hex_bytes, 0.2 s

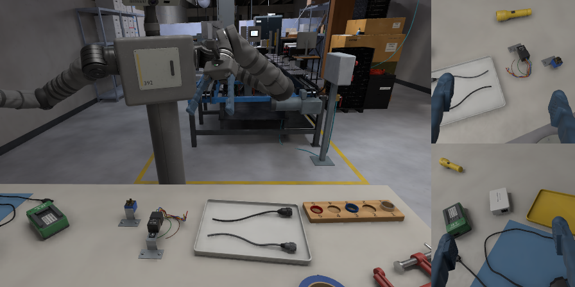R -798 305 651, 47 55 -69, -85 8 -52, 124. L -27 214 691, -27 72 -64, -84 14 52, 124. Camera 520, -2 42 91, 100 4 0

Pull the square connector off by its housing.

8008008008008008000008468BEA4882571B709252
